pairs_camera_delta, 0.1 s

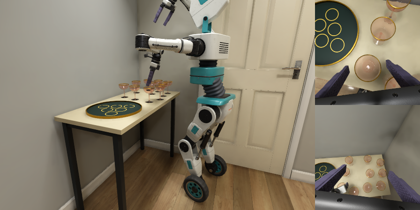R 22 -680 1389, -49 68 54, 60 -19 78, 128. L -70 -172 1332, -31 91 28, 6 -27 96, 112. Base. Camera 1114, 0 -96 -28

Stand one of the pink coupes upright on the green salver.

R: position x=+0 y=+0 z=+0 | L: position x=+0 y=+4 z=+1 rotation rx=+0.1 ry=+0.0 rz=+0.1
